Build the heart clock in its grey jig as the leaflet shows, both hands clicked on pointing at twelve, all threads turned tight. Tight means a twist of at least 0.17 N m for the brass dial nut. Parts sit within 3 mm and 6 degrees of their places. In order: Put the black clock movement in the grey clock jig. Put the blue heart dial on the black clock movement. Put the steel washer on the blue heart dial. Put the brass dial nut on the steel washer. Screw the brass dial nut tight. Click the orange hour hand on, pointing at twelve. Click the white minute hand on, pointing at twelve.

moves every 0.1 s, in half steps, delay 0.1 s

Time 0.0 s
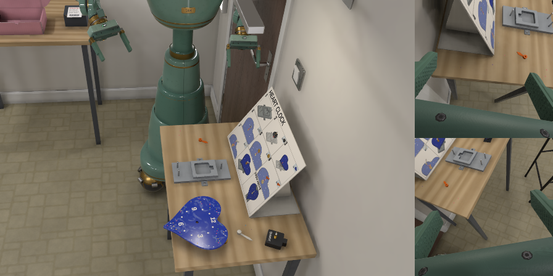C544 R426731600552561440426496433110e373707701 L552750623506564423400500493110e553724737

hold
B500499501
B501497503
B501494506
B501491510
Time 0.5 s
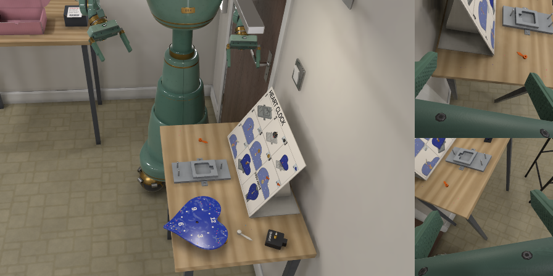C544 R426731599552561440427496432110e372707699 L552750623506564423400500492110e551724737

B502488513
B503484516
B504481519
B504479522
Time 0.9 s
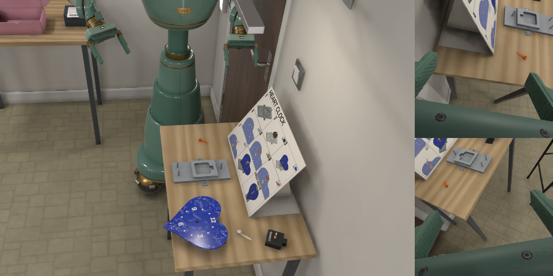C544 R425731594555561443430496429110e366707691 L549750624510564424401500487110e543724738

B504476525
B505473529
B506471532
B507468533
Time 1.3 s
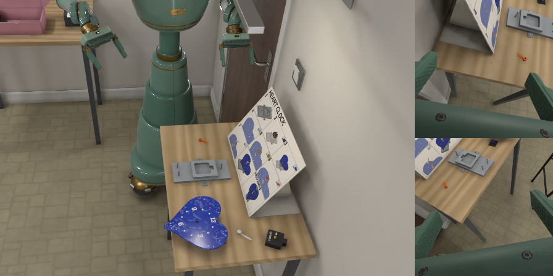C544 R424731585560561448436496423110e357707676 L545750626517564425402500478110e530724739

B507465536
B508463539
B508462540
B508459543
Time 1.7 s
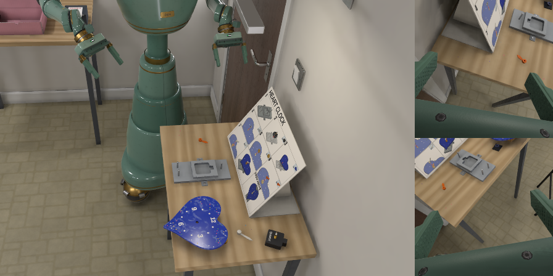C544 R424731572566561455446496416110e347707655 L539750627526564428406500467110e510724737

B509456546
B510455547
B510454549
B510452550
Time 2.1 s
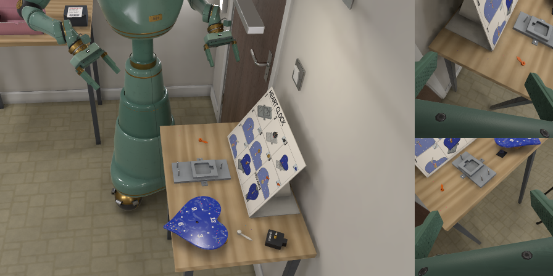C544 R426732556572561465459497409110e337707627 L532750628536564432411500454110e487724733

B511450552
B512449554
B512448555
B511447555
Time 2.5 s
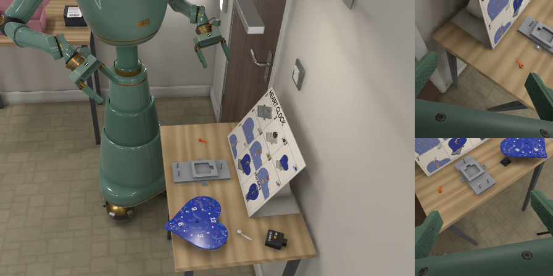C544 R430731539576561478475496403110e332707594 L523750627547564439420500439110e462724723

B512447556
B512446557
B512446557
B513445558
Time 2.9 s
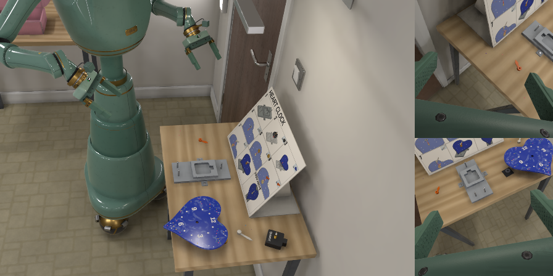C544 R439731522579561491492496400110e332707559 L514750625557564448432500426110e437724709

B512445558
B512445558
B512446557
B512447557
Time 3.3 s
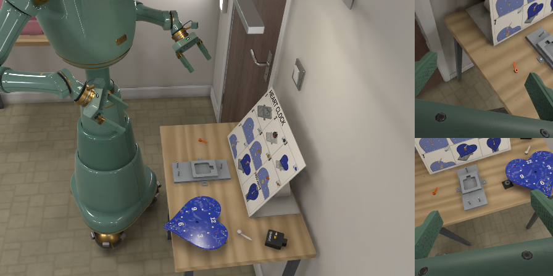C544 R450731506579561506510496401110e338707524 L506750621565564459447500416110e415724690

B512448555
B512447555
B511449553
B511450553
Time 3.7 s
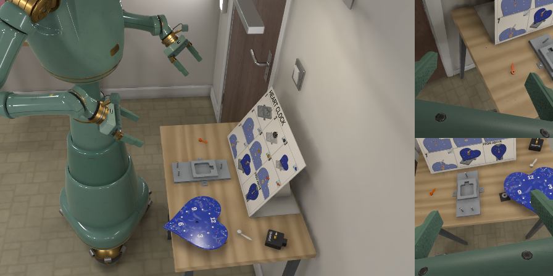C544 R463732493577561519527497404110e350707492 L499750616571564471462500408110e398724668

B511451552
B510454549
B509455547
B509456546
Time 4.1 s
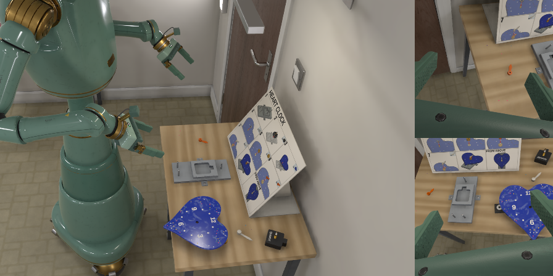C544 R477732484573561531541496409110e365707464 L493750611575564482477500403110e385724647

B509459544
B508461541
B508462539
B508465537
